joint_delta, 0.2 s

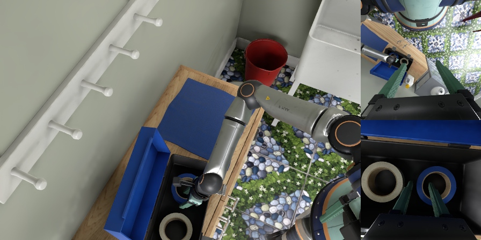R joints 57 61 -90 103 45 -65 -89, 441 -347 39, 29 -19 -94, -57 -82 -1, 42. L joints 160 0 -110 64 -20 108 -117, 284 -20 615, 0 0 -100, 0 100 0, 80. Torso joints 434. Camera 568 -1 1208, -16 -48 -86, -95 33 -1

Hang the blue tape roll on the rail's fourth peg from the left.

R489491497484490514503500
